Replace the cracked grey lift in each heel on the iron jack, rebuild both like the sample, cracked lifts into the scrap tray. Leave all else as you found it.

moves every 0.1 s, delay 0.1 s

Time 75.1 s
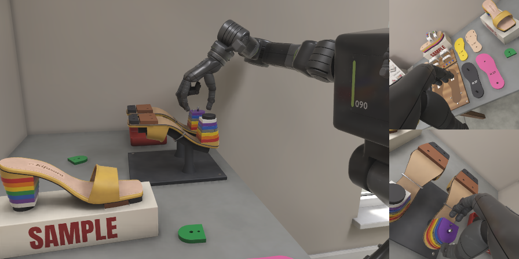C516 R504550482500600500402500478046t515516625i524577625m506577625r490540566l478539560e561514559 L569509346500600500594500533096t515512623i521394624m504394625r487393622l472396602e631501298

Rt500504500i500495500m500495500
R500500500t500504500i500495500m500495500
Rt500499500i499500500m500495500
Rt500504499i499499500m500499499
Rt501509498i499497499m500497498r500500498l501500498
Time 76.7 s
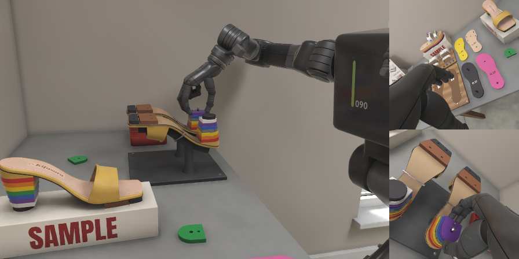C516 R504551482500600500402500478038t515520624i524573625m506573625r491540558l479540553e561514559 L569509346500600500594500533096t515512623i521394624m504394625r487393622l472396602e631501298

R498474507i499494499m500494498r499501499l500501499
R495483518
R490496531
R487511540r500501499
R487526541e531520510
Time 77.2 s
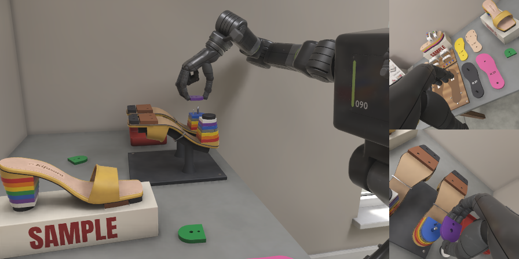C516 R501542491500600500403500478038t515520624i523573625m506573625r490541557l478542552e567517562 L569509346500600500594500533096t515512623i521394624m504394625r487393622l472396602e631501298

R489538537e529520508 Le501498500
R491545528e524516505
R493548520
R496553513
R498546507
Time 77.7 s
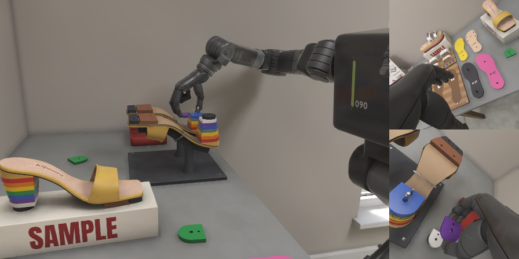C516 R496564507500600500403500478038t515520624i523573625m506573625r490542556l478542551e579523565 L569509346500600500594500533096t515512623i521394624m504394625r487393622l472396602e631501299

R499534503
R500519501
R500507499
R500501499
hold
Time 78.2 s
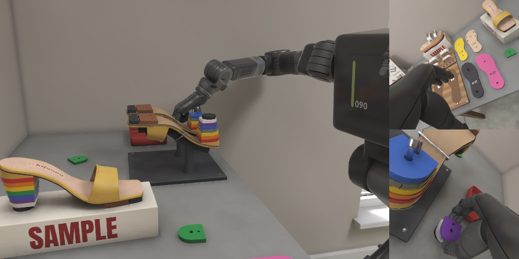C516 R496577508500600500403500478038t515520624i523573625m506573625r490542556l478542551e579523565 L569509346500600500594500533096t515512623i521394624m504394625r487393622l472396602e631501299

hold
R500504499
R500508499
R500508499
R500505499t500508499i500496499m500496499r500501500
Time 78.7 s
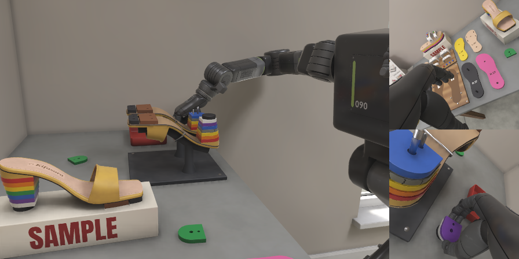C516 R496580508500600500403500478038t515520624i523573625m506573625r490542556l478542551e579523565 L569509346500600500594500533096t515512623i521394624m504394625r487393622l472396602e631501299

R500503499t500503500i500499500m500499500
Rt500499500i500501500m500501500r500499500
Rt500499500i500502500m500501500r500499500
Rt500499500i500502500m500502500
Rt500498500i500503500m500503500
Rt500495500i500505500m500506500r500500501l500499501
Ri500505500r500498503l500499504
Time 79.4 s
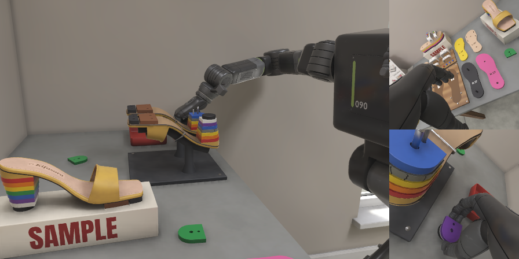C516 R496581508500600500403500478045t515517624i524576625m506576625r490542556l478541551e579522565 L569509346500600500594500533096t515512623i521394624m504394625r487393622l472396602e631501299

Rr500499506l500499503
Ri500502500r500499504l501498503
Rr500500503l501498503
Rr500500502
Rr500500502
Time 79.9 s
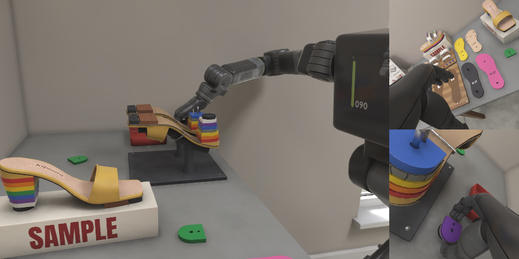C516 R496581508500600500403500478053t515513624i524581625m506581625r490540563l479538557e579522565 L569509346500600500594500533096t515512623i521394624m504394625r487393622l472396602e631501299

Rr500500502l500500502
Rr500500502
R499497500t500498500i500502500m500502500r500500502
R500486500l500501501e502505499
R500473499
R501458496
R502449493
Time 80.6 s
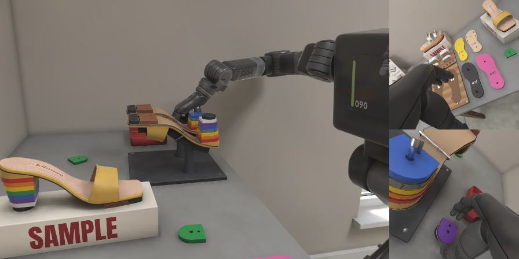C516 R496573508500600500402500478056t515511624i524583625m506582625r490540566l478539559e580523565 L569509346500600500594500533096t515512623i521394624m504394625r487393622l472396602e631501299

R504444487
R505444481
R508451472
R510458465
R513471458
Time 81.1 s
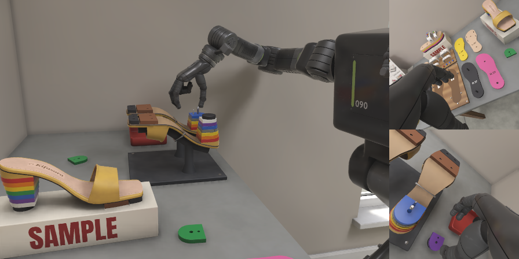C516 R499547499500600500403500478057t515511624i524583625m506582625r490540566l478539560e570518562 L569509346500600500594500533096t515512623i521394624m504394625r487393622l472396602e631501299

R513484456
R510502466
R506515480
R503521492
R501521498t500503500i500497500m500497500
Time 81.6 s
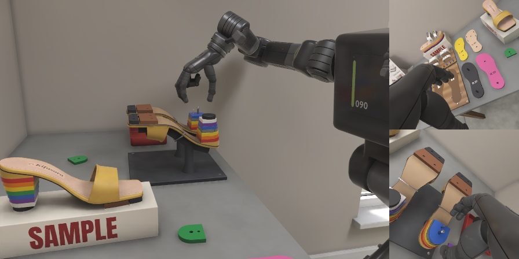C516 R504544483500600500402500478057t515511624i524583625m506582625r490540566l478539560e560513559 L569509346500600500594500533096t515512623i521394624m504394625r487393622l472396602e631501299

R500520500t500505500i500495500m500495500
R500518500t500505500i500495500m500495500
R500511500t500504500i500495500m500495500
Rt500504500i500495500m500495500
Rt500504500i500495500m500495500
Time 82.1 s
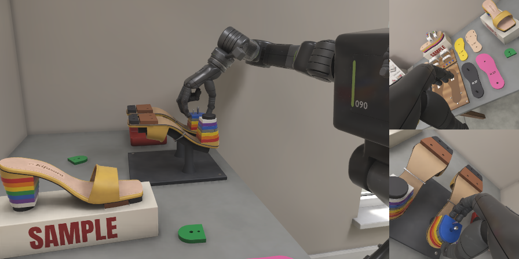C516 R504553482500600500403500478046t515516625i524577625m506577625r490540566l478539560e561515559 L569509346500600500594500533096t515512623i521394624m504394625r487393622l472396602e631501299

Rt500504500i500501500m500499500
Rt500503500i500499500m500498500
Rt501507499i500496500m500496499r500500498l501500498
R500497500t501511498i499493499m500494498r500500497
R500488500l501500497
R500478500t501512498i499492499m500492498r500500497
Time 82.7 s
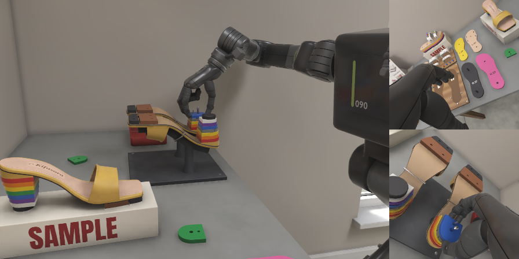C516 R504553482500600500402500478041t515519624i524575626m506574625r490540564l479539558e561515559 L569509346500600500594500533096t515512623i521394624m504394625r487393622l472396602e631501299

R500471501r500500497l500500498
R498472506r500500497l500500498
R494482519t500512498r500500497l500500498
R490495532
R487512540i500494499m500494499r500501497l500501498e529517511
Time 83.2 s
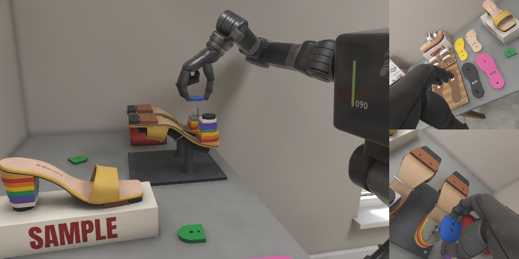C516 R502542487500600500403500478040t515518625i523574626m506573625r491540559l479539554e562514560 L569509346500600500594500533096t515512623i521394624m504394625r487393622l472396602e631501299

R487527542e531521510 Le498501499
R488540537e530520508
R490546529r499501499l500501498e525514505
R494551520e519509503
R496550512e513505502
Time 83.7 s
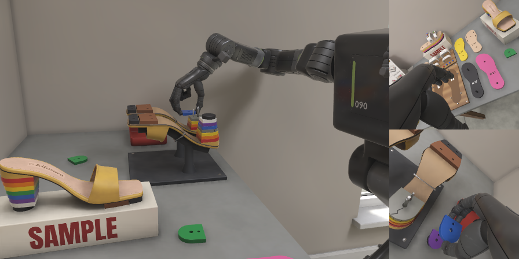C516 R496559506500600500403500478040t515519624i524574626m507574626r490541557l478541552e576522564 L569509346500600500594500533096t515512623i521394624m504394625r487393622l472396602e631501298

R499540505r500502499
R500529502
R500514500
hold
hold
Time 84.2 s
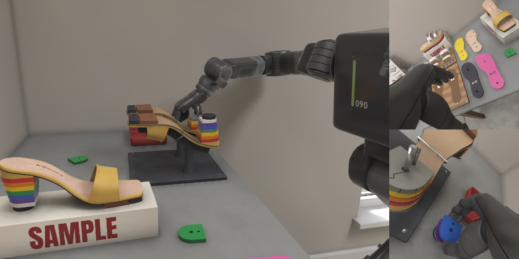C516 R496575508500600500403500478040t515519624i524574626m507574626r490543556l478541551e580523565 L569509346500600500594500533096t515512623i521394624m504394625r487393622l472396602e631501298

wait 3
R499499499
hold
hold
Rt502513498l500501500
hold
hold
